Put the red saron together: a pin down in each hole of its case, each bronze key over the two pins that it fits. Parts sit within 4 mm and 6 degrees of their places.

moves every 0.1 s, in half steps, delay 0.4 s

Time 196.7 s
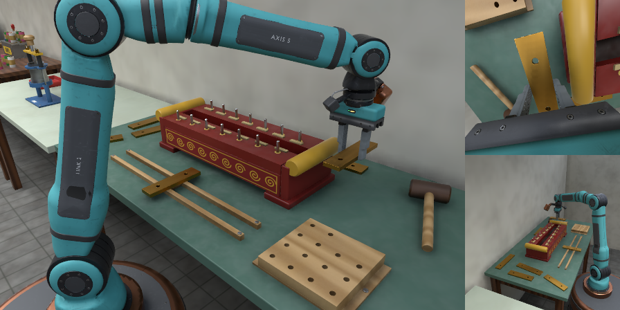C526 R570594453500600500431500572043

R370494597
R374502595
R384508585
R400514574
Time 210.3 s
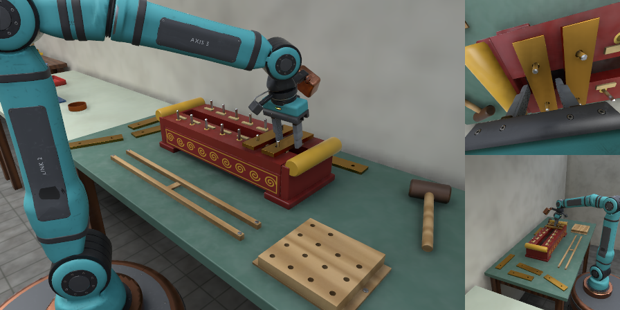C526 R537599476515598515430500571052

R526450523497524502500
R539464534498536504500
R544476537496544505500
R545484539496548505500
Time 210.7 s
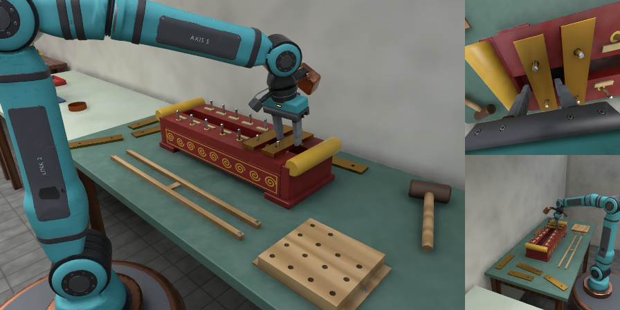C526 R537596476515598515430500572049

R546490541496550505500
R546492541496552505500
R545494542497552507500
R543494540497552507500
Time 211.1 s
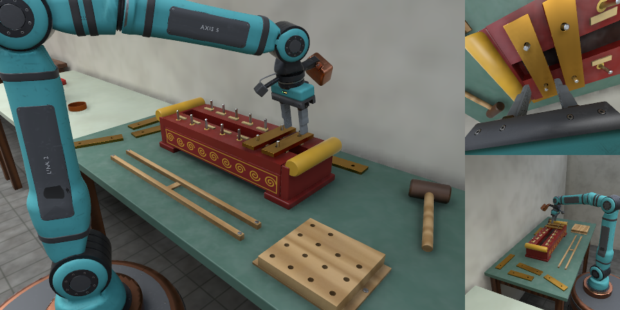C526 R543591481515598510444500583049

R543496540499550506500
R545498542499550506500
R545498542499550506500
R545500542499552506500
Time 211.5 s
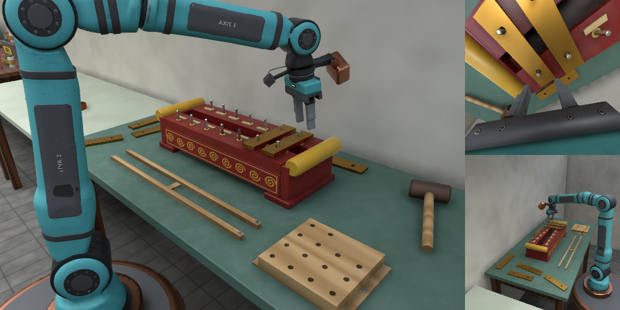C526 R550590487513599504469500595049

R545502542500552507500
R543506540500552507500
R543510540502550506500
R542514541502550506500
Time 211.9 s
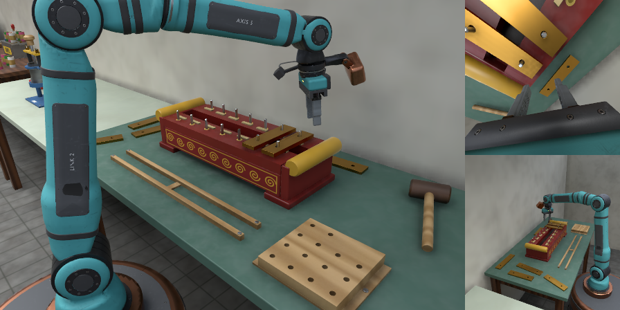C526 R557589493511599501495500600049

R541520540502550506500
R537526538502550506500
R534534534502550506500
R529542531503552505500
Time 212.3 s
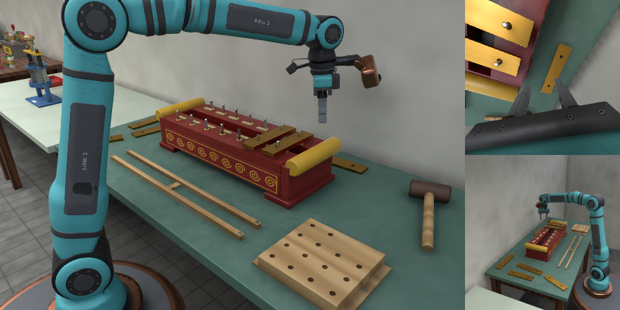C526 R564591499507600499523500597049

R524548527503550505500
R517554520503542505500
R509556513502530503500
R505546507
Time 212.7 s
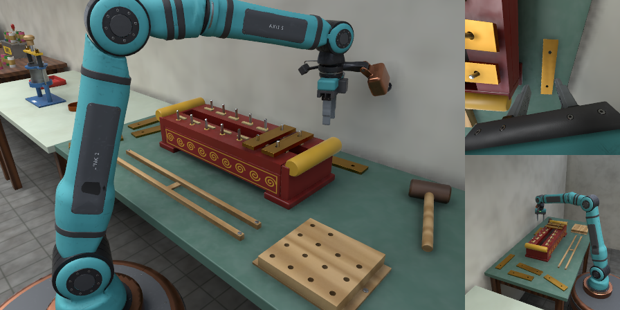C526 R570595505503600498548500588049

R501534504501508502500
hold
hold
R497500500
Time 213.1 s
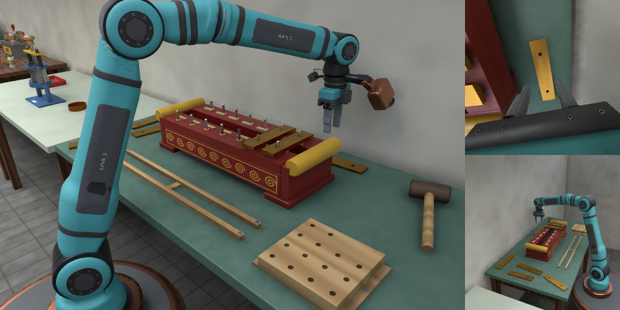C526 R573602508500600500565500576049

hold
hold
R502520496500500500520
R507544493
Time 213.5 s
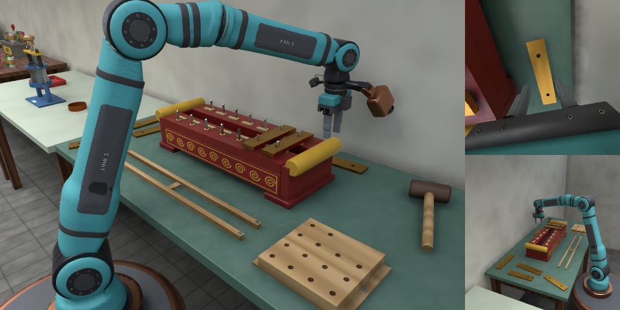C526 R574607508500600500567500574049

R512572489
R513586488
R510584490
R507576493
R502558496
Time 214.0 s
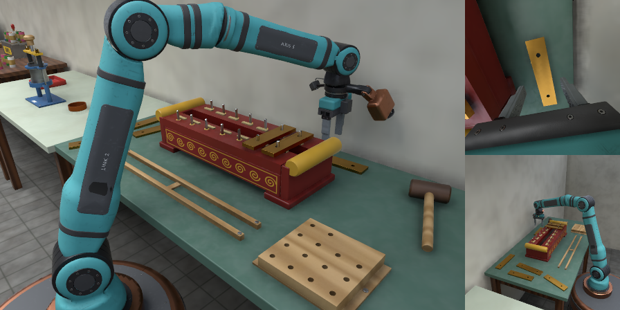C526 R574611508499600500567500574069

R499544498
R497526500
R497512500
hold
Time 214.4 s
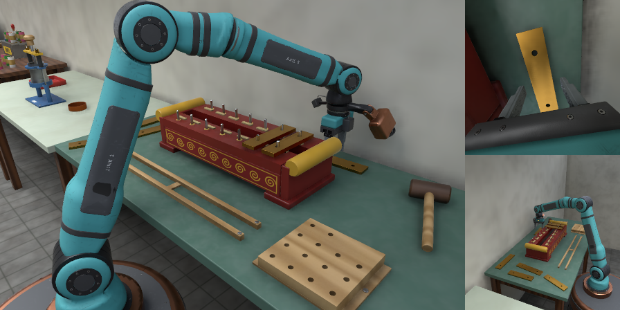C526 R576624506499600500567500574069

hold
hold
R498498501499500498460
R498498501499500498460
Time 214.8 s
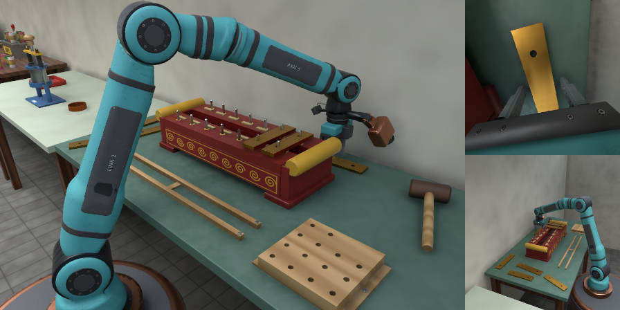C526 R576628506499600500567500574069

R498498501500500500460
hold
R497496500500500500460
R497496500502500499490
R497494500502500499490
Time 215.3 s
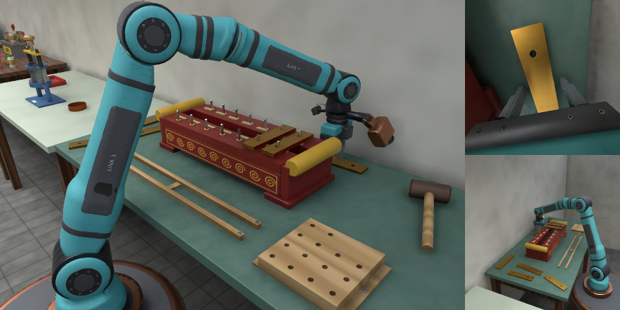C526 R576628506500600500567500574067

R497478500500500500490
R497454500
R497414500
R497378500
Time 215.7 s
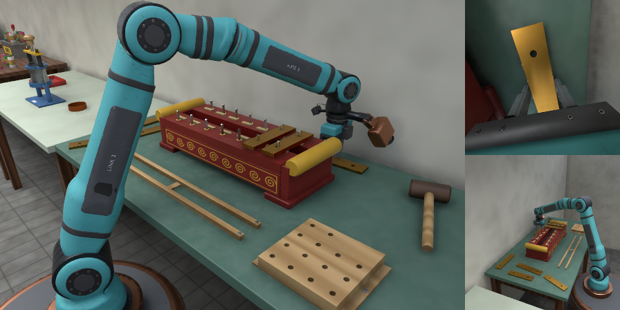C526 R576628506500600500567500574046

R498350501
R497338500
R494338502500496497500
R485348503500490500500
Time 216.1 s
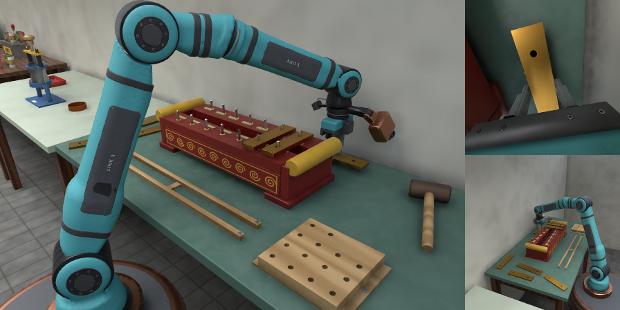C526 R576622506499600500567501574046

R465370506500476500500
R441396510500464500500
R422430514500454500500
R407454517500450500500
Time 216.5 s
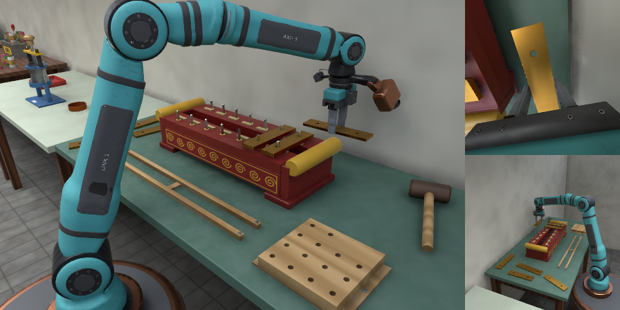C526 R576602506500600500567500574046

R399474520500448500500
R396484520502448499500
R393490519502448499500
R393492519502448499500
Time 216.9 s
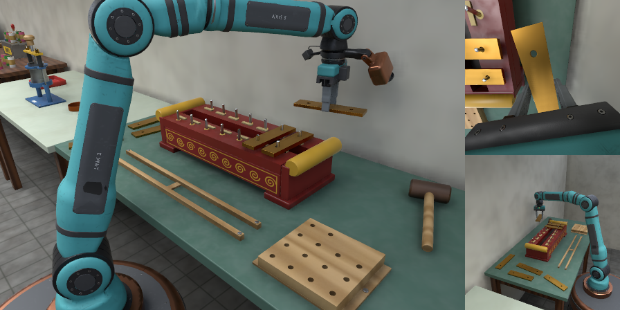C526 R568585508500600500552500586046

R393492519500448500500
R393494519500446500500
R395492521500446500500
R393492519500448500500
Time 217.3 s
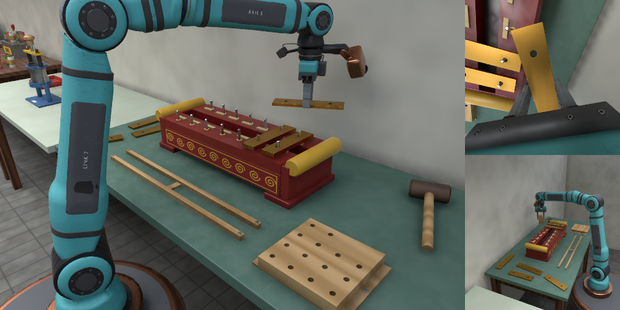C526 R553583511500600500526500597046

R393494519500448500500
R393494519500448500500
R393494519501448502500
R393496519501448502500
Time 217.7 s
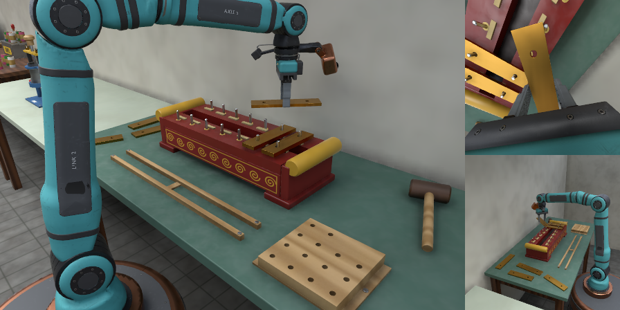C526 R537583514500600500498500600046

R395496518501448502500
R395498518500448500500
R393500519500448500500
R395504518500448500500
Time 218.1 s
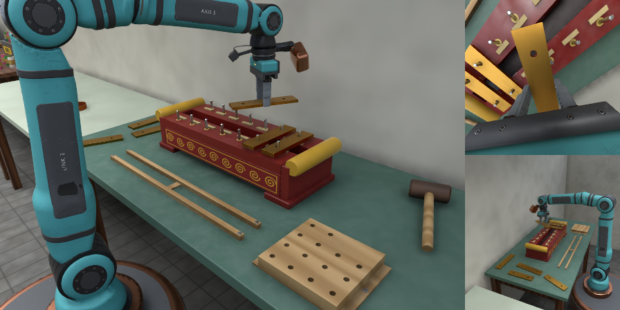C526 R523584517500600500474500596046

R402508518500456500500
R413514515501468502500
R435518512501480502500
R459520507
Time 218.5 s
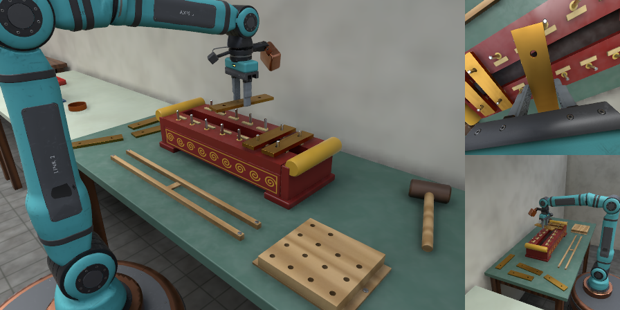C526 R505584520500600500445500583046

hold
hold
hold
hold
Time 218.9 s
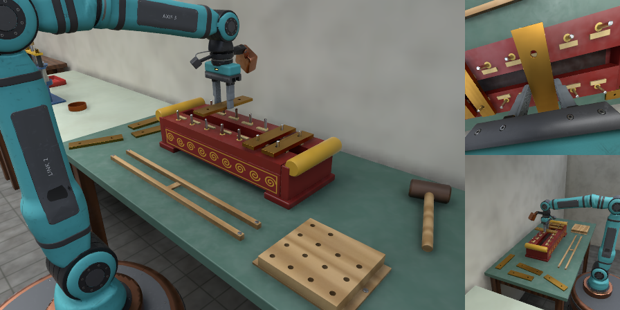C526 R492587523500600500431500572046

R499494498
hold
hold
R500494497
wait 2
R499502498
R498510497
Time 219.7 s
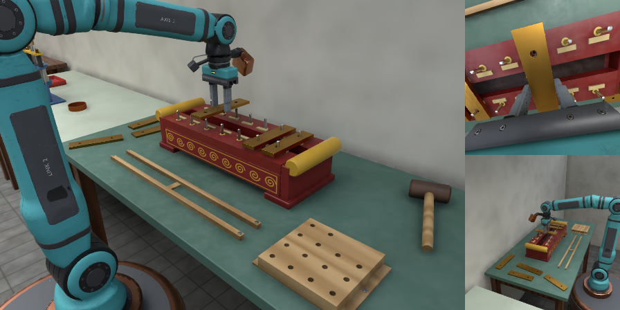C526 R491589523500600500430500572046

R498516497
R499520498
R499520498
R499520498
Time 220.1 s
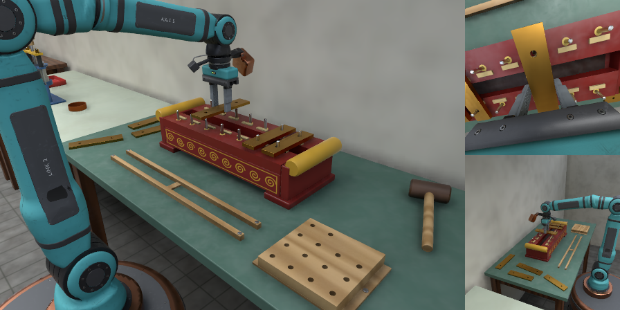C526 R491589523500600500430500572046

R499520498
R499520498
R499520498
R499518498
